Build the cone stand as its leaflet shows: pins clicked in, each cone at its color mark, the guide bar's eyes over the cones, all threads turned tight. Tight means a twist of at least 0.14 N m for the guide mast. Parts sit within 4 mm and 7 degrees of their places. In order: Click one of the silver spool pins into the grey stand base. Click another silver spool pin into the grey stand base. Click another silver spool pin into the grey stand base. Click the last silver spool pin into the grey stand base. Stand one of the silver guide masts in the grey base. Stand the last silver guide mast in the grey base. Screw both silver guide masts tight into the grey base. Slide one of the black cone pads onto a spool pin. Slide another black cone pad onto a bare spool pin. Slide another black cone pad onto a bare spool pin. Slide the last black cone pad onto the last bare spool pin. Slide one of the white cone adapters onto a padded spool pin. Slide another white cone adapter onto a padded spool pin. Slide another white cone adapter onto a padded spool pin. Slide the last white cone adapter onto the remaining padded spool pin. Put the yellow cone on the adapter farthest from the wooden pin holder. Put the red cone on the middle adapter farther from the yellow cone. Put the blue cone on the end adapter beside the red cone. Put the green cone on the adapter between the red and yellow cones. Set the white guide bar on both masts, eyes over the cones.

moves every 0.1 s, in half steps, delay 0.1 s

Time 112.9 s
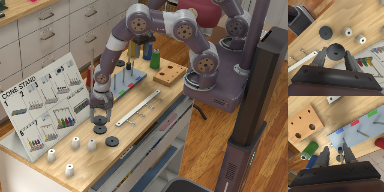C536 R523770707499600501424500435044e565658691 L481778588499600499402499482058e512659585

L527476604503532499500
L526476606503532499500
L523474609500532500500
L519476607500532500500
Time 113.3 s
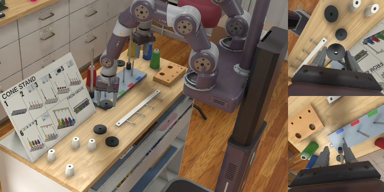C536 R523770707499600501424500435044e565658691 L487773609499600500400499504058e517654599

L514476609503532499500
L507476608503532499500
L503474608503532499500
L497474607500530500500
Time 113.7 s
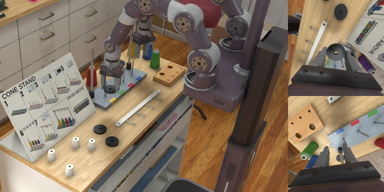C536 R523770707499600501424500435044e565658691 L489768632499600500404499527058e522652612

L491476605500526500500
L490480593503518499500
L489484577503512499500
L492488554
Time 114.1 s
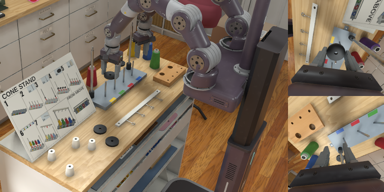C536 R523770707499600501424500435044e565658691 L487764652500600500409500542058e524655623

L492490534502502501500
L497494516
L500498504
hold
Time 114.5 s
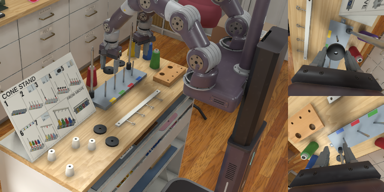C536 R523770707499600501424500435044e565658691 L485763659500600500410500544058e525657627

hold
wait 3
L496504489
L489514481
L486532478
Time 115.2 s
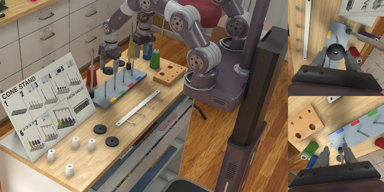C536 R523770707499600500424500435044e565658691 L485764658500600501410500544058e524657626

L488544479
L494544486
L498534495
L503524499
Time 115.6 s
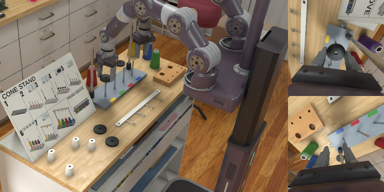C536 R523770707499600501424500435044e565658691 L482772654500600501410500544058e520663626

L505518498
L503508499
hold
hold
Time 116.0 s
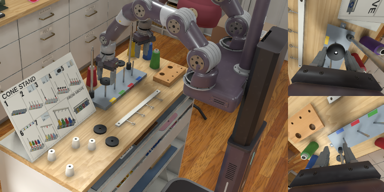C536 R523770707499600500424500435044e565658691 L482776654500600501410500544058e520666626

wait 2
L503514499
L504532497
L504554497
L504570497
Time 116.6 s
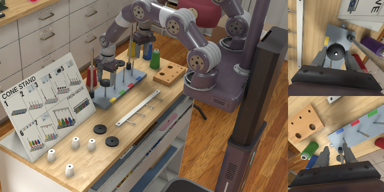C536 R523770707499600501424500435044e565658691 L482779654500600500410500544058e519669627

L504570500
L503556499
L504538497
L504522497
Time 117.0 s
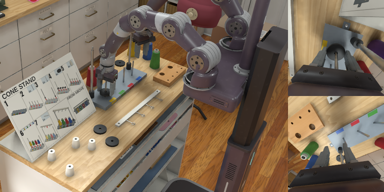C536 R523770707499600501424500435044e565658691 L482793654500600500410500544058e516680629

L503508499
hold
hold
hold
L503498499500500500510
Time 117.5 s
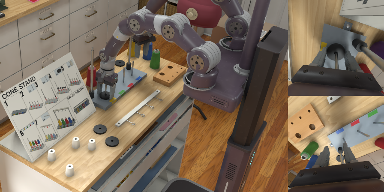C536 R523770707499600501424500435044e565658691 L483796654500600501410499544058e516683629

L503498499500500500509
hold
hold
L502490501
L502476501
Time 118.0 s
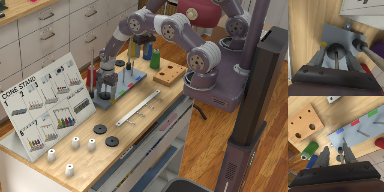C536 R523770707499600500424500435044e565658691 L483796654500600500410500544067e516683629

L503456499
L504434497500498500500
L509418495500490500500
L515408492500480500500
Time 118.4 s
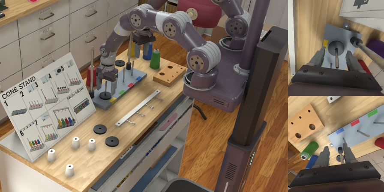C536 R523770707499600500424500435044e565658691 L483788654500600501410499544067e517675628

L519418480500476500500
L518442464500476500500
L510470443499474497506
L502494423499472497500
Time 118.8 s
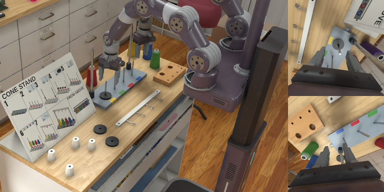C536 R523770707499600500424500435044e565658691 L486772650499600501404498529067e522660624

L497514410498468499510
L495526400500466500500
L495530395500464500503
L493532396498464499500
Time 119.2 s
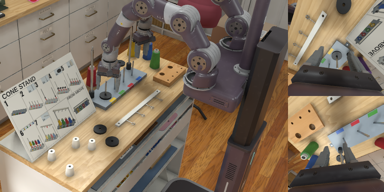C536 R523770707499600500424500435044e565658691 L485774632500600501400499507077e519658614

L491534395498462499500
L492536398498464499500
L493536405499468502500
L492534420499476502500
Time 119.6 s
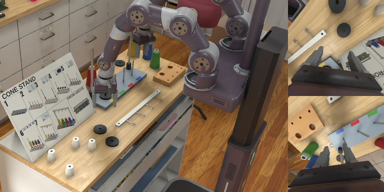C536 R523770707499600500424500435044e565658691 L483782610501600501402501480080e513662602

L496530440497486501500
L499524462497494501500
L501516480
L501506494
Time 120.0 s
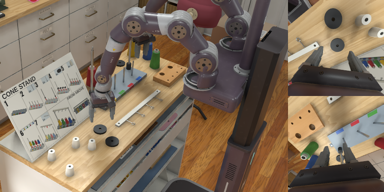C536 R523770707499600501424500435044e565658691 L482788597500600500405500468080e510667593

hold
hold
hold
L503498499
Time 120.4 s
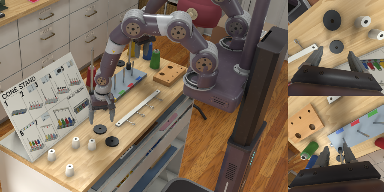C536 R523770707499600501424500435044e565658691 L482789596500600500405500468080e509668593

hold
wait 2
L499514502
L496530503
L497544501
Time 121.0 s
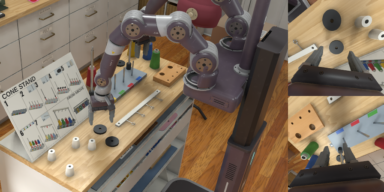C536 R523770707499600501424500435044e565658691 L481792596500600500405500468080e509669593

L499550502
L502540501
L502524501
L503508499
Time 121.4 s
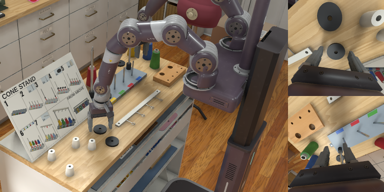C536 R522770707499600501424500435044e565658691 L481801597500600500405500469080e506678593

hold
hold
L502498501500498500470
hold
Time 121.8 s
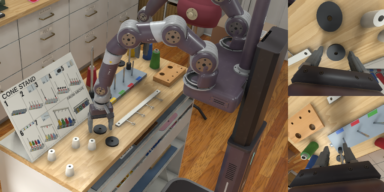C536 R523770707499600501424500435044e565658691 L481802596500600500405500468080e506679593

hold
hold
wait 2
L502482501
L503464504
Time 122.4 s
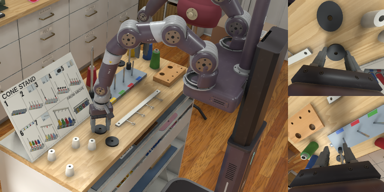C536 R523770707499600501424500435044e565658691 L481802597500600500405500468057e506679593

L506450521
L509440540
L510432561
L512426577
